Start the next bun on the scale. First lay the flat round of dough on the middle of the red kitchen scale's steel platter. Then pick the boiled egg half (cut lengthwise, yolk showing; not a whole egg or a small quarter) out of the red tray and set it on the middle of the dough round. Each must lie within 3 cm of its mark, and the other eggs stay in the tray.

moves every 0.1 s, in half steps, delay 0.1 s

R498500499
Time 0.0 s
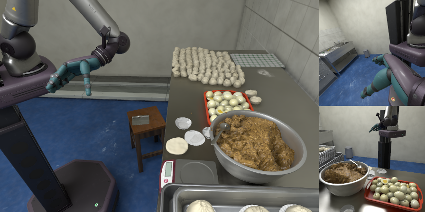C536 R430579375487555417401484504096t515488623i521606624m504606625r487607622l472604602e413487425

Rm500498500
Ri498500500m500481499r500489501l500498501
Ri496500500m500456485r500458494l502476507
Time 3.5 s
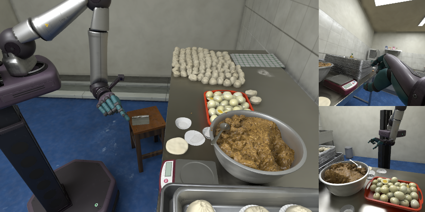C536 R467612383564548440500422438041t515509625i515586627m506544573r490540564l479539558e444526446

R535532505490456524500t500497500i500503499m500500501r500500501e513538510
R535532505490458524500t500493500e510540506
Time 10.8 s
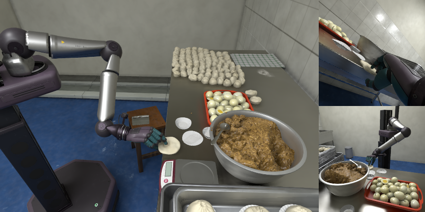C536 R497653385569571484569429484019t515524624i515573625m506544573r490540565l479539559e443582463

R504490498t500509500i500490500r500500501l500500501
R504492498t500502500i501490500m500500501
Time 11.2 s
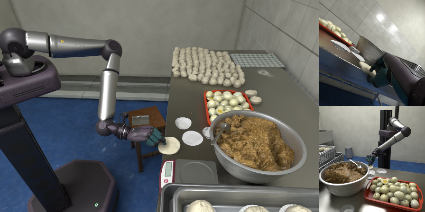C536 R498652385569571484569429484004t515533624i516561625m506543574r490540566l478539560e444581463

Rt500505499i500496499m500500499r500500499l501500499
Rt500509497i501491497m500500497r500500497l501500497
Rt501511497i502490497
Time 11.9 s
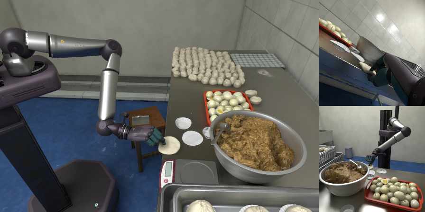C536 R499651385569571484569429484000t516538623i516557624m506544570r490540562l479539556e444581463

Ri500497499m500500497l500500498
R498492499t500502500m500500497r500501498l500501498
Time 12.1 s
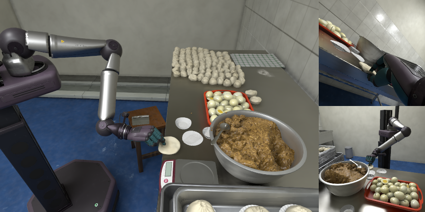C536 R499651385569571484569429484000t515538623i516558625m506544568r490540561l479540555e444581463

R501480498t500502500i500497499l500501499
R505462496t500502500
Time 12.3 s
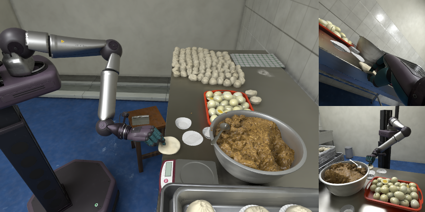C536 R498651385569571484569429484000t515537623i516558625m506544567r490540559l479540553e444581463

R506446494i500498500m500500501l500500501e505464508
R510428492r500500501e501462517
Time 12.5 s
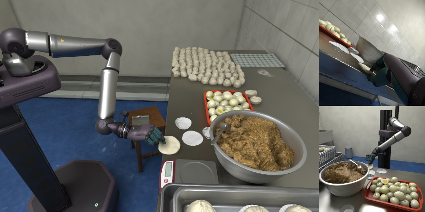C536 R499649384569571484569429484000t515537624i516557624m506544566r490541559l479541553e444579463

R511412490e493472526
R513402490i500497499m500500501
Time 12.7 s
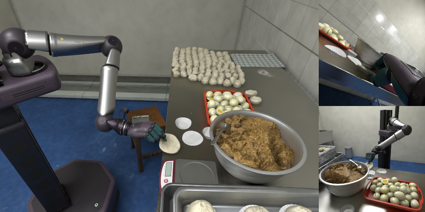C536 R500644384569571484569429484000t515537624i516558625m506544566r490541559l478541554e444576464

R513398490
R513404490l501500501e493470524
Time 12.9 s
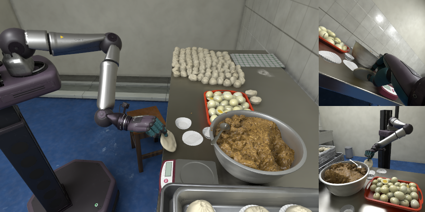C536 R501636383569571484569430484000t515538624i516558625m506544567r490541560l478541554e443574467

R510414487r500500501e479518534
R507434493e472544537
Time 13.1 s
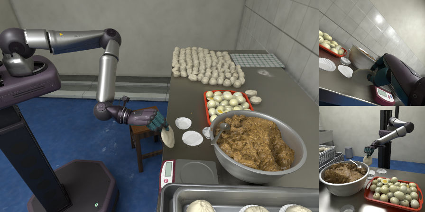C536 R502627382569571484569429484000t515538624i516557625m506544567r490541560l479541554e443570469

R504460498m500500501e478542524
hold
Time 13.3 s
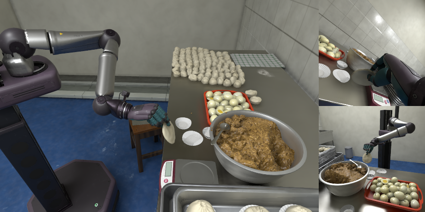C536 R503621381569571484569430484000t515538624i516557625m506544567r490541560l479541555e441573472

hold
hold
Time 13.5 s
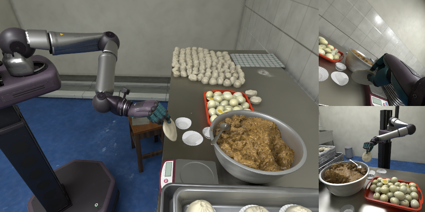C536 R503619381569571484569430484000t515538624i516557625m507544568r490541561l479541555e439576473

R498498499
hold
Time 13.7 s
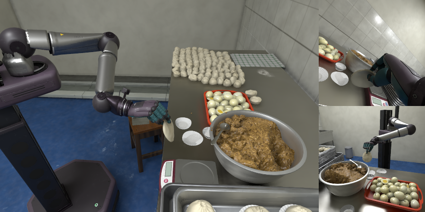C536 R504619381569571484569429484000t515538624i516557625m507544568r490541561l479541555e439576473

hold
hold
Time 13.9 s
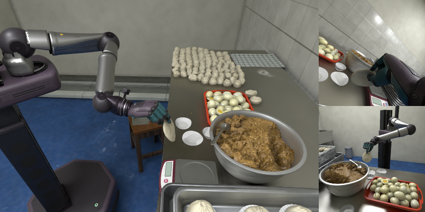C536 R504619381569571484569429484000t515538624i516557625m507544568r490541561l479541555e439576473

hold
hold
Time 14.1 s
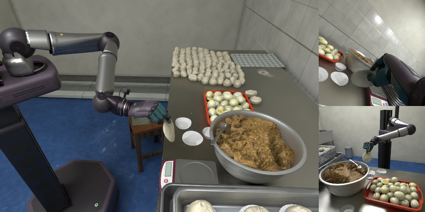C536 R504619381569571484569429484000t515538624i516557625m507544568r490541561l479541555e439576473

hold
R503496483500504500500
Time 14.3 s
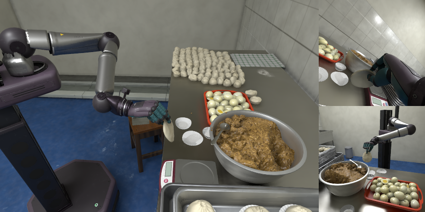C536 R504619381569571484569429484000t515538624i516557625m507544568r490541561l479541555e439576473

R510494464500512500500
R518492443500520500500
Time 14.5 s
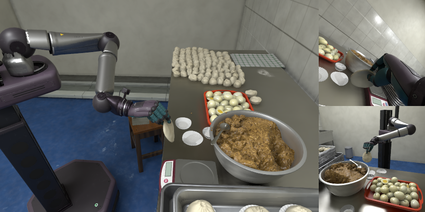C536 R504619381569571484569429483000t515538624i516557625m507544568r490541561l479541555e440576473

R524490430500526500500
R528490421500532500500
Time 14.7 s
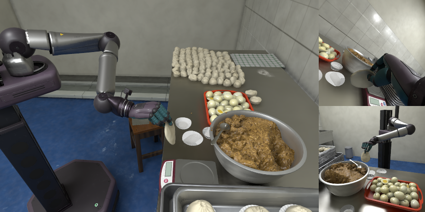C536 R505618377568571480568429480000t515537624i516557625m507544568r490541561l479541555e441575471

R534490415500534500500
R540492412498536499500
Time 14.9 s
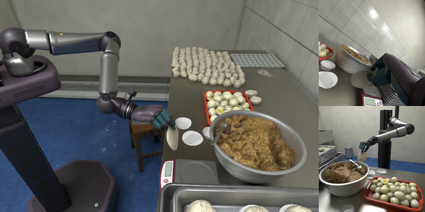C536 R508618370566571475566430474000t515537624i516557625m507544568r490541561l479541555e442574469

R547494412498534499500
R553498418500524500500
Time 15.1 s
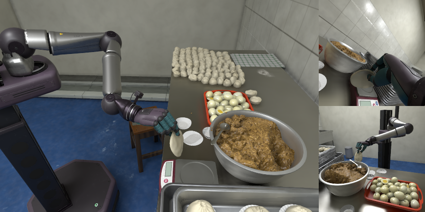C536 R511617362563571468563429468000t515537624i516557625m507544568r490541561l479541555e444573466

R555500421500514500500
R555502430
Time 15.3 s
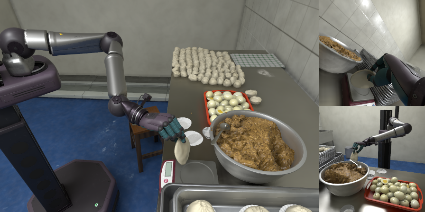C536 R515617355560571463560429463000t515537624i516557625m507544568r490541561l479541555e446573462

R550504437
R544504447
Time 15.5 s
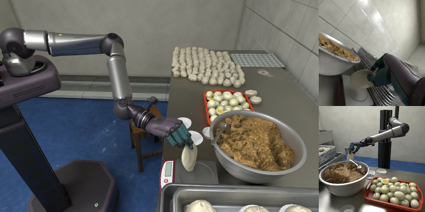C536 R520617348559571462559430461000t515537624i516557625m507544568r490541561l479541555e448573456

R536504456
R521518473
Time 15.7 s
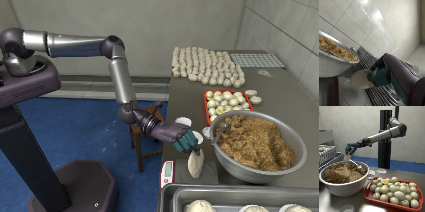C536 R525618343559571462559430461000t515537624i516557625m507544568r490541561l479541555e449574450

R505536489
R488542504
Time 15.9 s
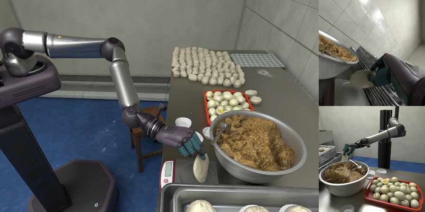C536 R527619340559571461559430461000t515537624i516557625m507544568r490541561l479541555e450575447

R477538514
R472532518
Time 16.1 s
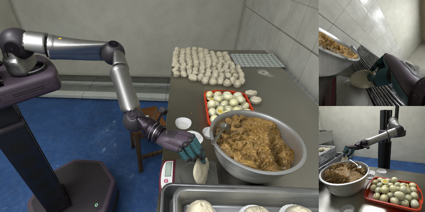C536 R527623340559571461559430461000t515537624i516557625m507544568r490541561l479541555e449578446

R471532517
R474532515
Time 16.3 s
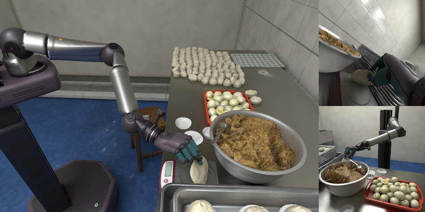C536 R525626342559571461559429461000t515537624i516557625m507544568r490541561l479541555e448581448

R478530512
R482528510e494518506
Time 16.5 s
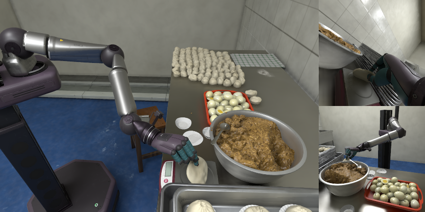C536 R523629343559571461559429461000t515537624i516557625m507544568r490541561l479541555e447583449

R485528509e494516506
R485526509
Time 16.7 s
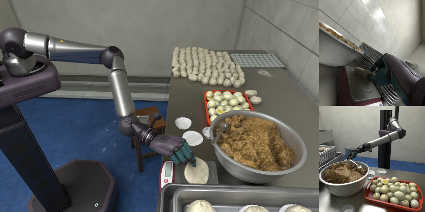C536 R521631344559571461559429461000t515537624i516557625m507544568r490541561l479541555e447585450

R485526509
R486518508
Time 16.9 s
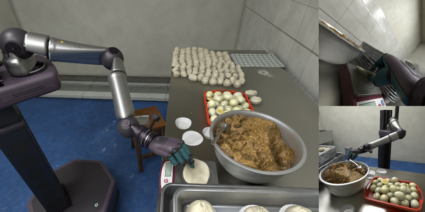C536 R520634345559571461559429461000t515537624i516557625m507544568r490541561l479541555e446586451

R487510506
R487500506t500501500i500499500m500500501r500500501l500499501
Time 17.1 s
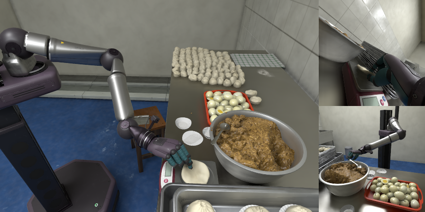C536 R519636346559571461559429461000t515537624i516557625m507544568r490541561l479541555e445588451

R486494508t500495500i499504500m500500502r500499503l500500502
R484492511t500493501i499507501m500501504r500499505l500500502
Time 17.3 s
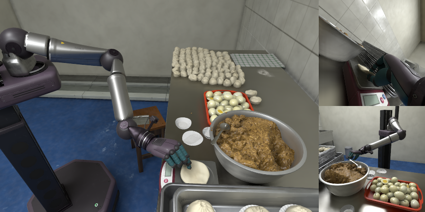C536 R518636346559571461559429461000t515537624i516557625m507544568r490541561l479540555e445588452

R481490512t500493501i499507501l500500502
R477490514t500492500i499507500m500500502
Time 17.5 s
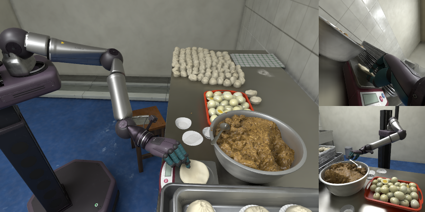C536 R517636347559571461559429461004t515533624i516560625m507544570r490540564l479540557e445588453

R474486515t500493500m500500502l500500502
R471474517t500494500i500506500
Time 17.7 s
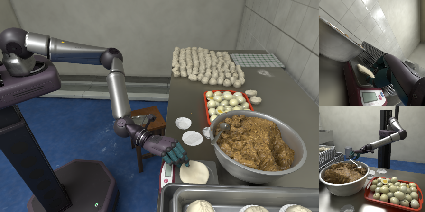C536 R516635348559571461559429461011t515529625i515564626m507544572r490540566l479540558e445587455

R471464517t500497500m500499501l500499501
R477468514
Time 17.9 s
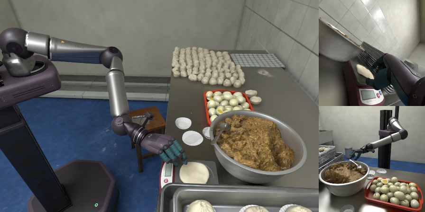C536 R514634349559571461559429461016t515524625i515567625m507544574r490540566l479540559e444586457

hold
hold
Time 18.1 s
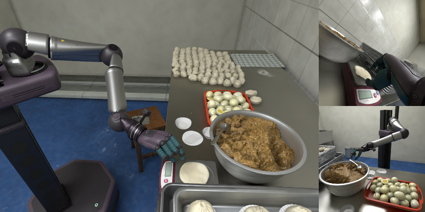C536 R511630351559571461559429461018t515524624i515570625m507544574r490540566l478539559e444585459

hold
hold
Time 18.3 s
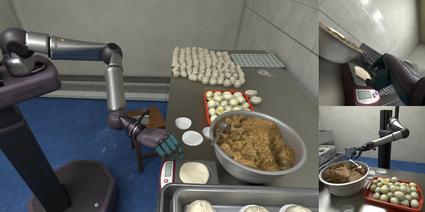C536 R511630351559571461559429461018t515523624i515570625m507543574r490540566l478539559e444584460

R490482513503502499500t500499500i500501500
R485464528506504499500t500498500i500502500
R485450554514510497500
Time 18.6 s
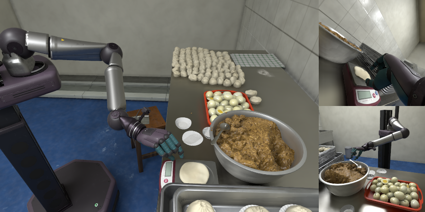C536 R511629351559571461559429461018t515523624i515570626m507543574r490540566l478539559e444583460

R492446575521518496500t500498500i500502500
R501454594531524496500
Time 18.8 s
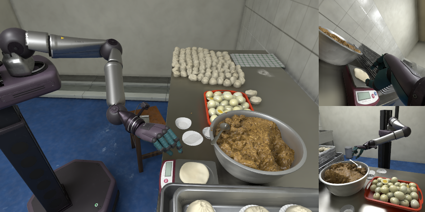C536 R509625355559571462558430458020t515522624i515572626m507543574r490540566l478539559e443579464

R510462605535528496500t500498500i500502500
R519470610538528495500e464356562
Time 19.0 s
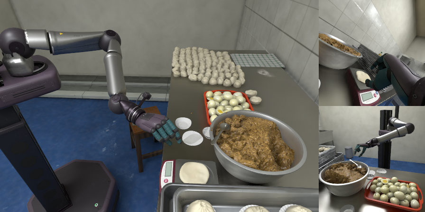C536 R509621363557574464554433449022t515521624i515573626m507543574r490540566l478539559e441570471

R525474612538530495500t501498500i500502500e461362549
R535480611538528495500e457402547
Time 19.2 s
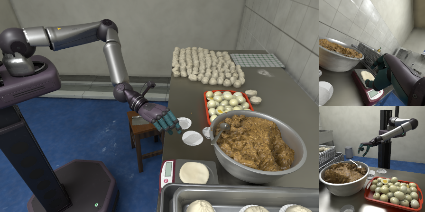C536 R511619372556576468548438437023t515520624i515574626m507543574r490540566l478539559e438560478

R546486608538528495500t500498500
R559494602538528495500i500501500
